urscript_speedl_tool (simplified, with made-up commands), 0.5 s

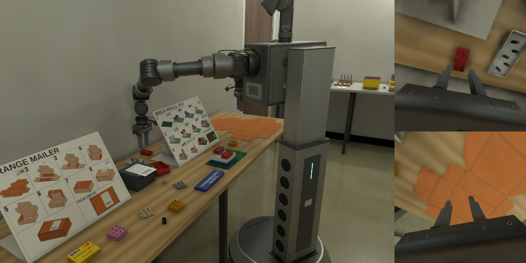R 265 481 1863, 0 100 0, -22 0 98, 39. L -309 574 1499, -2 100 1, -49 0 -87, 39. Base. Camera 633, -1 32 95, 100 3 0

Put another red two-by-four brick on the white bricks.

right: speedl(in_tool([0.000, 0.000, 0.000, 0.00, 0.00, 0.00]), a=5)
right: rq_move(164)
left: speedl(in_tool([0.000, -0.002, 0.031, 0.00, 0.00, 0.00]), a=5)
left: rq_move(164)
set_base([0.000, 0.000, 0.000])
